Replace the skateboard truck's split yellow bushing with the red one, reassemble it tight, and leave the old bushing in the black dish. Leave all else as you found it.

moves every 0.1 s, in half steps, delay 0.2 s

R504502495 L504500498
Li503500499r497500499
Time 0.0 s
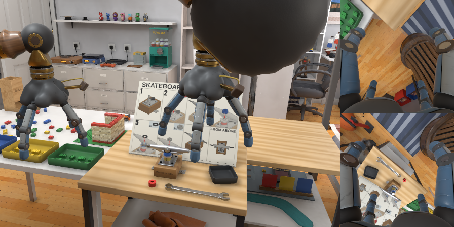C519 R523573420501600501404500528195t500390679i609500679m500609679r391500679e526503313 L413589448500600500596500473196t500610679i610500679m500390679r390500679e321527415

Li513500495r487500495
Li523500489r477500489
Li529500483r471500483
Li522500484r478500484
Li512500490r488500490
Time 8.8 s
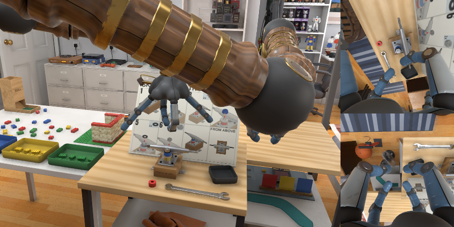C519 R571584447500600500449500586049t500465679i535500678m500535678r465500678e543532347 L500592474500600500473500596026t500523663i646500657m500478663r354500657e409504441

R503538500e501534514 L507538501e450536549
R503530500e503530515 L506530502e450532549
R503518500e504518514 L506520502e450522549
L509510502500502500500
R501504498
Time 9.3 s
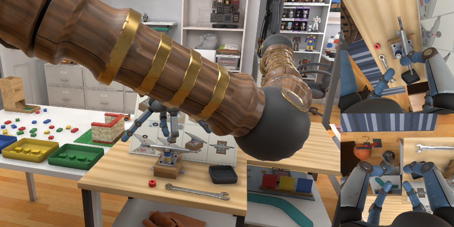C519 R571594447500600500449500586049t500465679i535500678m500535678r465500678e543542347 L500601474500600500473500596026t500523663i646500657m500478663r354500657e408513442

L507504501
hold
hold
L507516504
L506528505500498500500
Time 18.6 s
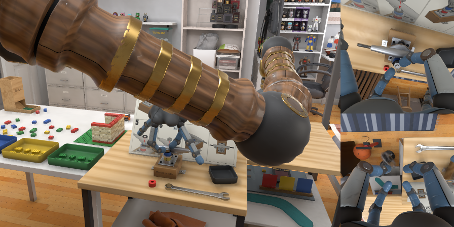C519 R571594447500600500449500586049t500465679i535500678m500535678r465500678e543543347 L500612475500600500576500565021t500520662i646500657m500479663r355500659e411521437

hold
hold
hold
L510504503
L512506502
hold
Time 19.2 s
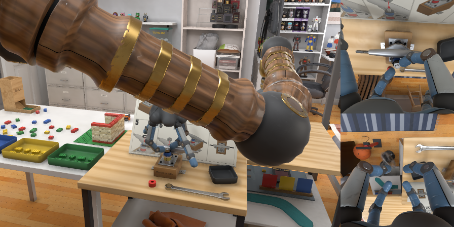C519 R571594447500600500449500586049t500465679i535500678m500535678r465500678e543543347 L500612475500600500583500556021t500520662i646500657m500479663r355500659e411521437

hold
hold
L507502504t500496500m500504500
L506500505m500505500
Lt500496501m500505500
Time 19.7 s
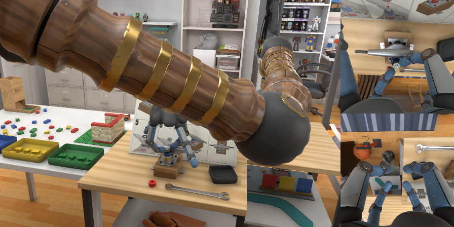C519 R571594447500600500449500586049t500465679i535500678m500535678r465500678e543543347 L500612475500600500583500557021t500520662i646500657m500479663r355500659e411521436

L507504504502494501500t500496501m500505500
L508504499500462500500t500495500m500505500e450518547
L508506499500424500500t500499499m500501499e449536538
L507508501500404500500t500497497i496500503m499504496r501500501e453552528
L509508502500396500500i493500506r504500504e455560516
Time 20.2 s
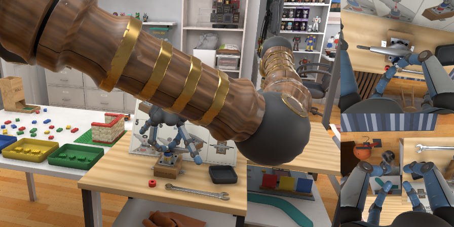C519 R571594447500600500449500586049t500465679i535500678m500535678r465500678e543543347 L500611475500600500569500572011t500515665i646500657m501485664r355500659e410521437

L509506502500396500500t500496497i492500506r506500505e457556516
L507506501500402500500i492500506m500503498r507500505e458546525
L507506501502404501500i492500506r506500505
L507506501502404501500i493500505r507500505
L507506501500404500500i493500505r506500504
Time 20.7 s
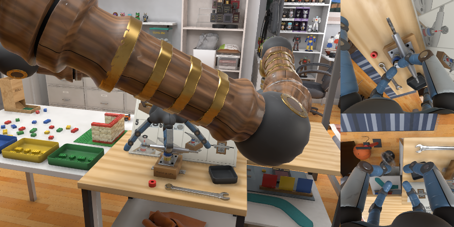C519 R571594447500600500449500586049t500465679i535500678m500535678r465500678e543543347 L500611475500600500482500598011t500515663i636500665m499485663r363500665e411529433

L507506501500404500500i494500504r502500501
L507506501500406500500r503500502
L507506501500406500500r504500502
L509506502500406500500
L509506502500406500500
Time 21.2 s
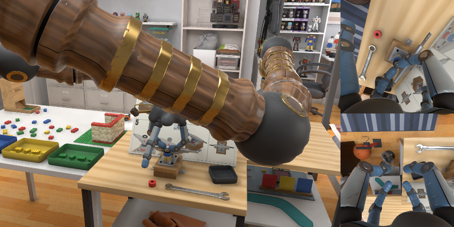C519 R571594447500600500449500586049t500465679i535500678m500535678r465500678e543543347 L500611475500600501411500545011t500515663i628500671m499485663r369500669e411531431

L509506502500406500500i499500500m502504498r502500501
L509506502500404500500
L507506501500404500500e458536527
L507506501500406500500
L507506501500406500500
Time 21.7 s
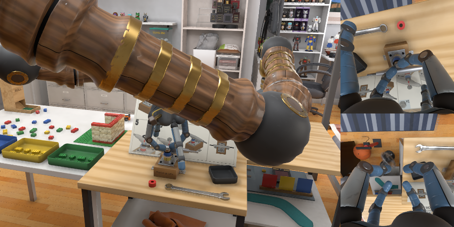C519 R571594447500600500449500586049t500465679i535500678m500535678r465500678e543543347 L500611475500600500410500456011t500515663i626500671m500485663r373500671e412532429

L508506499500406500500
L509506502500406500500
L509506502500406500500
L507506501500404500500
L507506501500404500500
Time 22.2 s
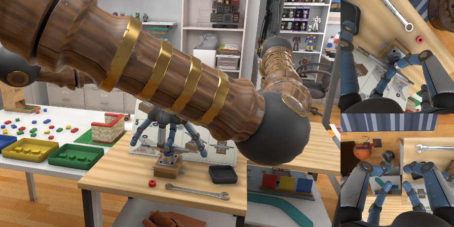C519 R571594447500600500449500586049t500465679i535500678m500535678r465500678e543543347 L500611475500600500480500402011t500515663i626500671m500484663r374500671e412533428

L509506502500406500500
L509506502500406500500
L509506502500404500500
L509506502500404500500
L509506502502432501500
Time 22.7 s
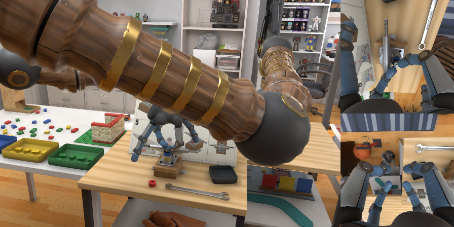C519 R571594447500600500449500586049t500465679i535500678m500535678r465500678e543543347 L500611475500600500565500424011t500515663i626500671m501485663r374500671e413535426

L509506502502472501500
hold
Lm499504497
hold
L509506502500500500500t500499500m500502499
Lt500501500m501500500
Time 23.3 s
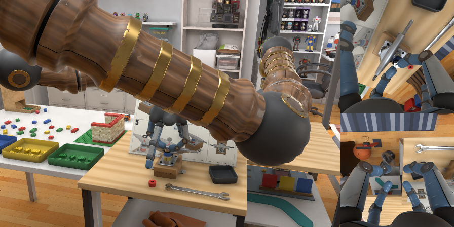C519 R571594447500600500449500586049t500465679i535500678m500535678r465500678e543543347 L500611475500600500590500456011t500515663i626500671m501485663r374500671e414535424

Lm500499500
Lt500502500m500498500
L510504501500528500500t500503500m500496500e460536526
L510504501500568500500t500505500m500495500e457534532
L509504502500592500500i507500496r493500496
L509504502499596502500i512500492m499498500r487500492
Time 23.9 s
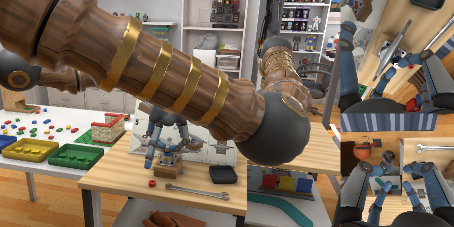C519 R571594447500600500449500586049t500465679i535500678m500535678r465500678e543543347 L500611475500600500586500449014t500517663i626500671m501483663r374500671e414535425

L509504502499596502500i515500490r486500490
L509504502500596500500i511500492r489500491
L507504501500594500500i507500494r495500496
L507504501499594502500i503500497r491500492
L509504502499594502500i505500496r492500493
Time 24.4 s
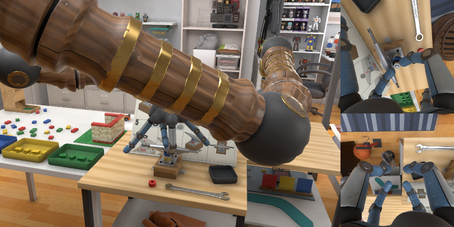C519 R571594447500600500449500586049t500465679i535500678m500535678r465500678e543543347 L500611475500600501513501401022t500521663i643500661m500480663r361500664e413534427

L509504502499594502500i505500496r495500496
L509504502499594502500i504500496
L509504502500596500500e454524542
L509504502500596500500i502500498
L507506501499594502500i503500497
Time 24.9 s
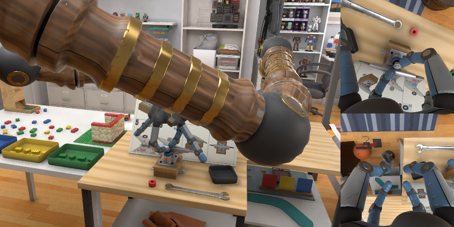C519 R571594447500600500449500586049t500465679i535500678m500535678r465500678e543543347 L500611475500600500430500429022t500521663i645500659m500480663r354500657e412533428

L507506501499594502500i505500496
L509504502500594500500
L509504502500594500500i502500498
L507504504499594502500
L507504504499594502500
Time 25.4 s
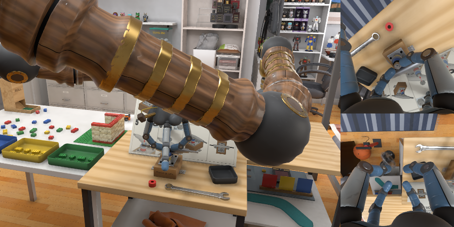C519 R571594447500600500449500586049t500465679i535500678m500535678r465500678e543543347 L500611475500600500401500513022t500521663i646500658m500480663r354500657e411532431

L509504502500594500500
L509506502500594500500
L509506502500594500500
L509504502500594500500e452518544
L509504502502596501500e450512549
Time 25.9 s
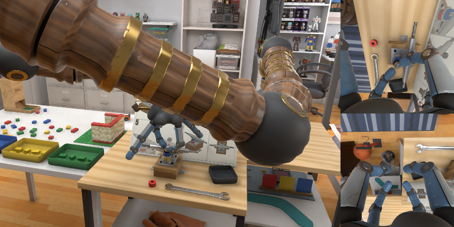C519 R571594447500600500449500586049t500465679i535500678m500535678r465500678e543543347 L500611475500600500449500586022t500521663i646500658m500480663r354500657e411530432

L509504502502596501500e451512548
L507506501499594502500e450508549
L509504502499594502500e448494555
L509504502499596502500e448480561
L507506501499586502500e447474562
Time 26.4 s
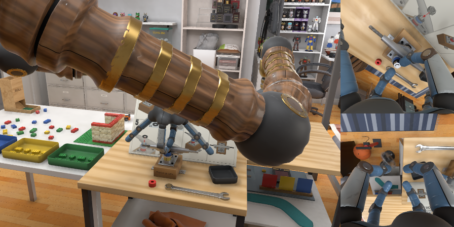C519 R571594447500600500449500586049t500465679i535500678m500535678r465500678e543543347 L500611475500600501538499593022t500521663i646500658m500480663r354500657e411527434

L505506504497548500500
hold
L507504504500500500500
hold
hold
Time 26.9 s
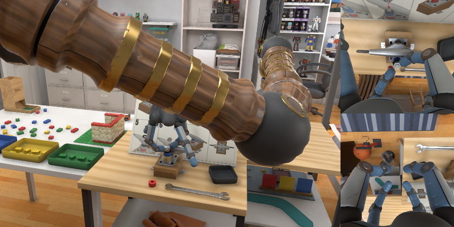C519 R571594447500600500449500586049t500465679i535500678m500535678r465500678e543543347 L500612475500600500583500556022t500521663i646500658m500480663r354500657e411522437

L510504503t500496500m500504500
Lt500495500m500505500
L510504503t500495500m500505500
L510506503500492500500t500495500m500505500
L509504502500458500500t500495500m500505500e449526541
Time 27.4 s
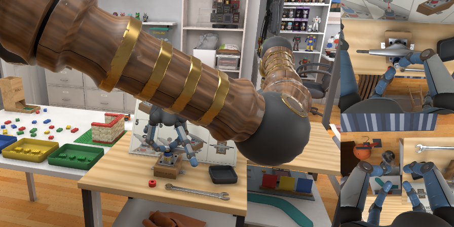C519 R571594447500600500449500586049t500465679i535500678m500535678r465500678e543543347 L500611475500600500583500556016t500517663i646500658m500482663r354500657e411522437

L509504502500420500500t500500499m500502498r501500501e450548531
L509506502500402500500t500498497i495500505m499504496r505500505e453558521
L509508502500398500500i493500506r507500506e457560513
L507506504500400500500i492500506m499502498r508500506e457552516
L507506504502402501500i493500506r505500504e456542523
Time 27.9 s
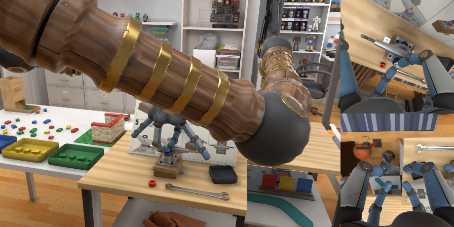C519 R571594447500600500449500586049t500465679i535500678m500535678r465500678e543544347 L500611475500600500545500589011t500516663i645500658m500486662r355500658e411527434

L509506502502404501500i492500506r502500501e455536528
L509506502500404500500m501502499
L507506501500404500500i499500501
L507506501500406500500r496500497
L509506502500406500500
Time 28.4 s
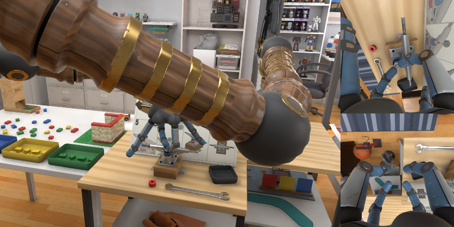C519 R571594447500600500449500586049t500465679i535500678m500535678r465500678e543543347 L500611475500600500455500589011t500516663i631500670m499485662r369500669e411530431

L510506501499406502500
L510506501499406502500
L510506501502406501500
L509506502502404501500
L509506502500404500500
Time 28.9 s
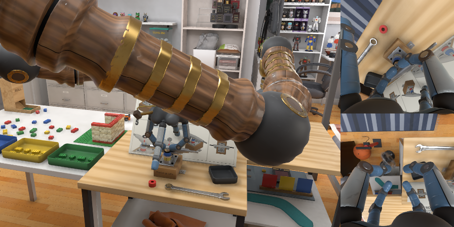C519 R571594447500600500449500586049t500465679i535500678m500535678r465500678e543543347 L500611475500600500402500519011t500516662i634500668m500485662r369500670e412531429

L509506502500406500500
L509506502500406500500
L510506501500406500500
L510506501500406500500
L509506502500404500500
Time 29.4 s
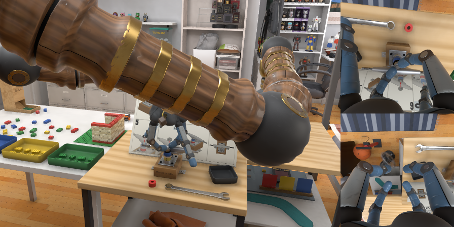C519 R571594447500600500449500586049t500465679i535500678m500535678r465500678e543543347 L500611475500600500425500434011t500515662i634500667m500485662r369500669e413533427

L507506501502404501500
L507506501502406501500e462542517
L509506502500406500500
L509506502500404500500m500504498
L508506499500402500500
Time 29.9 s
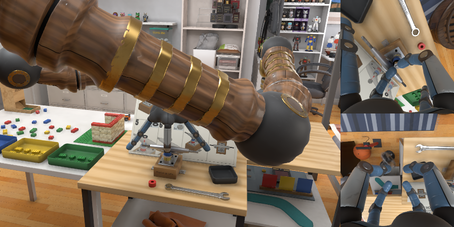C519 R571594447500600500449500586049t500465679i535500678m500535678r465500678e543543347 L500611475500600500507500400011t500515662i634500667m500484663r369500669e414534426

L510506501500400500500
L510506501500402500500
L510506501500436500500
L509506502500476500500
hold
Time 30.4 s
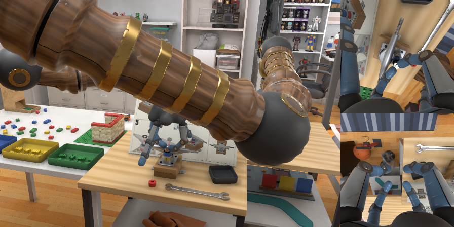C519 R571594447500600500449500586049t500465679i535500678m500535678r465500678e543543347 L500611475500600500585500447011t500515662i634500667m501484663r369500669e415535423

hold
Lm499502499r498500498
Lt500499500i501500500m500501500r499500500
L510506501500500500500t500501500m500499500
L510506501500506500500t500502500m500498500r498500499
L510504501500542500500t500503500m500497500r499500500
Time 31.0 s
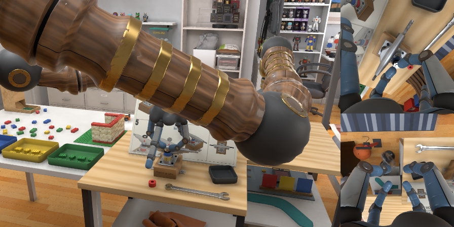C519 R571594447500600500449500586049t500465679i535500678m500535678r465500678e543543347 L500611475500600500590500457011t500515662i634500668m501484663r370500670e415535423

L510504503502580501500t500503500i499500501m500497500
L510504503502596501500t500503500m500497500
L509504502500600500500i504500497r495500496
L509504502500598500500i508500494m499499501r489500492
L509504502499596502500t500501501i506500495
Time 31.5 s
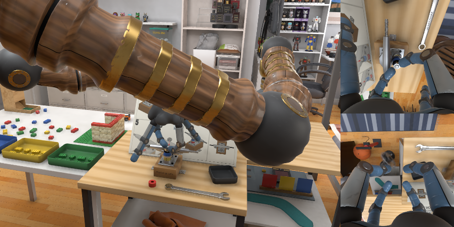C519 R571594447500600500449500586049t500465679i535500678m500535678r465500678e543543347 L500611475500600501551501414019t500519662i634500667m501481662r369500670e414535424

L509502502499594502500i506500495r493500495e460524534
L509504502499594502500i506500495r495500496
L508506499499596502500r495500495
L509504502500596500500r494500495
L507504504500594500500
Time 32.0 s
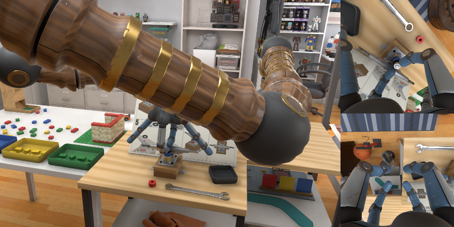C519 R571594447500600500449500586049t500465679i535500678m500535678r465500678e543543347 L500611475500600500461500408021t500520663i644500659m500480663r359500662e413534426

L509504502499594502500
L510504501499594502500r496500497
L509504502499594502500
L509506502499594502500
L509504502500594500500
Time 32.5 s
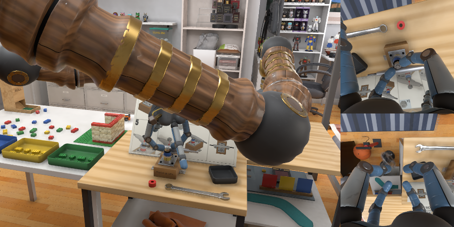C519 R571594447500600500449500586049t500465679i535500678m500535678r465500678e543543347 L500611475500600500403500474021t500520663i645500659m500480663r355500659e412533428

L509504502500594500500e449528541
L506506502499594502500e451522542
L507506501499596502500
L509504502500596500500
L510504503500594500500
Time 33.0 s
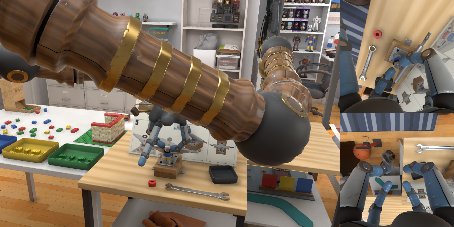C519 R571594447500600500449500586049t500465679i535500678m500535678r465500678e543543347 L500611475500600500421500561021t500520663i645500659m500480663r354500657e412531430

L509504502500594500500
L509504502500594500500
L507506504499594502500
L509504502499594502500
L509504502500594500500e450518547
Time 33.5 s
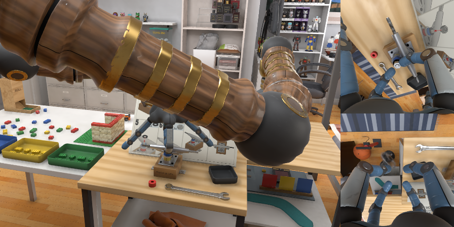C519 R571594447500600500449500586049t500465679i535500678m500535678r465500678e543543347 L500611475500600500500500600021t500520663i645500659m500480663r354500657e411530432

L509504502500598500500e445502558
L509504502500600500500e447488565
L506506502500572500500e447492562
Li501500499
L507506501499504502500
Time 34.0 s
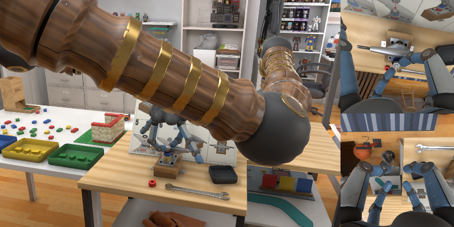C519 R571594447500600500449500586049t500465679i535500678m500535678r465500678e543543347 L500611476500600501579499561021t500520663i645500659m500480663r354500657e411525435

hold
Li502500498
Lt500499500i502500498m500501500
Lt500495500m500505500
Lm500505500
Lt500495500m500506500
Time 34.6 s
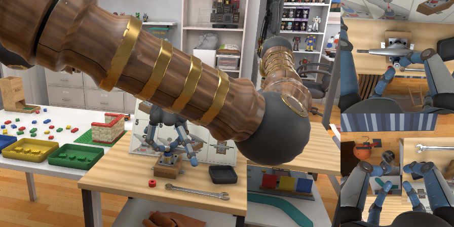C519 R571594447500600500449500586049t500465679i535500678m500535678r465500678e543543347 L500611475500600500583500556020t500520663i644500659m500480663r354500657e411524435

L509504502500498500500t500499500m500506500
L509504502500468500500t500499499m500502499e448530540
L509506502500426500500t500497497i499500500m499505495r505500504e452550525
L509506505500404500500i497500503r507500506e456560515
L509506505500400500500i496500504m499503497r508500506e456552518
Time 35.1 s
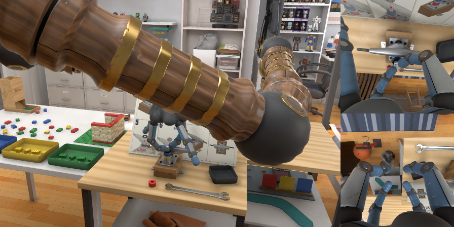C519 R571594447500600500449500586049t500465679i535500678m500535678r465500678e543543347 L500611475500600500577500564011t500516664i643500660m501485664r354500657e411525435

L507506504500402500500i497500502r508500506e455540525
L507506504502404501500i496500503m500503498r508500506e457534526
L506506502502404501500
L507506501500406500500r507500505
L507506501500406500500m501503498r507500504
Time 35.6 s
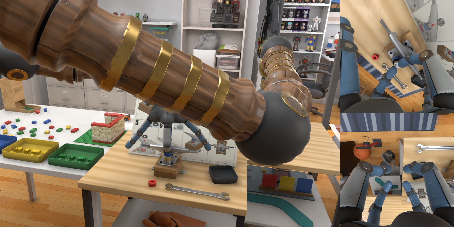C519 R571594447500600500449500586049t500465679i535500678m500535678r465500678e543543347 L500611475501600500495500600011t500516663i634500667m500485663r365500666e411530431

L507506501499406502500
L507506501499406502500
L507506501500404500500
L507506501500404500500
L509506502500406500500
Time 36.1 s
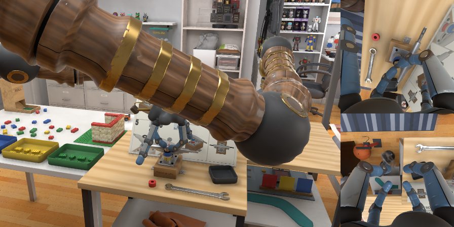C519 R571594447500600500449500586049t500465679i535500678m500535678r465500678e543543347 L500611475500600500418500557011t500515663i633500668m499485662r374500671e412532430

L510506501499406502500
L510506501499406502500
L509506502500406500500
L509506502502404501500
L507506501500404500500
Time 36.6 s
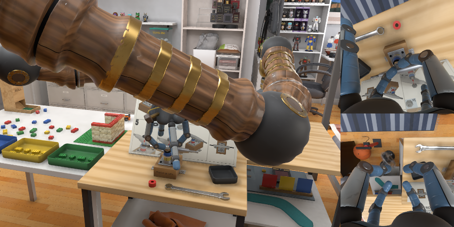C519 R571594447500600500449500586049t500465679i535500678m500535678r465500678e543543347 L500611475500600499405500470011t500515662i633500668m499485663r374500671e413533428

L510506501500406500500
L509506502500406500500
L507506501500406500500i502500498m503504498e466542518
L507506501500404500500
L510506501500402500500
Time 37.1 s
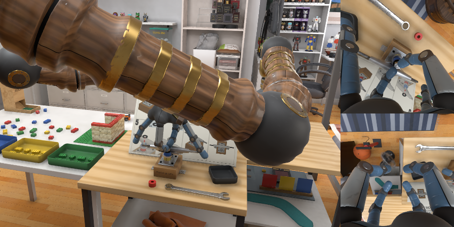C519 R571594447500600500449500586049t500465679i535500678m500535678r465500678e543543347 L500611475500600500466500406011t500515662i633500668m499485663r374500671e413534426

L510506501500400500500
L510506501500400500500
L510506501500400500500
L510506501500402500500
L509506502500428500500t500498499m500505497
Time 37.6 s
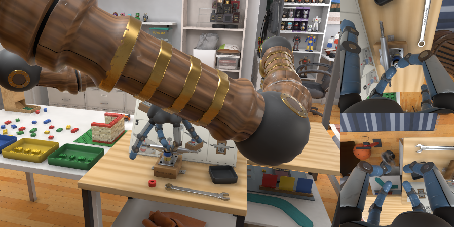C519 R571594447500600500449500586049t500465679i535500678m500535678r465500678e543543347 L500611475500600500556500417011t500515662i629500671m501484663r374500671e414535424

L509506502500468500500
hold
hold
Lt500499499i504500497m500503498
L510506501502500501500t500499500i501500499m500501500
